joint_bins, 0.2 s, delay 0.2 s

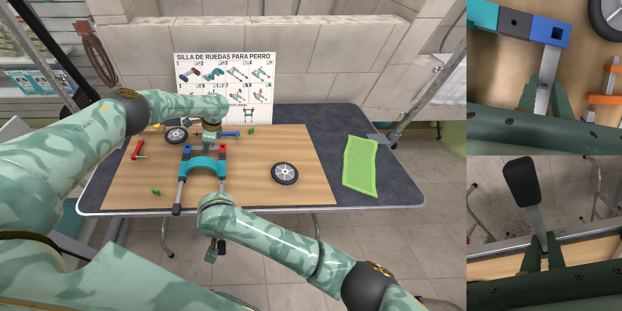R joints 43 -8 -84 90 55 -110 100, 328 146 32, 30 14 -94, -41 91 1, 11. L joints 80 25 -107 46 110 -87 -15, 571 327 27, -9 24 -97, 92 39 1, 22. Torso joints 348. Base. Head 22 50. Camera 134 29 600, 59 24 -77, 38 -93 0

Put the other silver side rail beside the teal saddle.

132 127 126 125 130 131 128 0 128 128 128 128 128 128 128 1 128 128 128 128 128 128
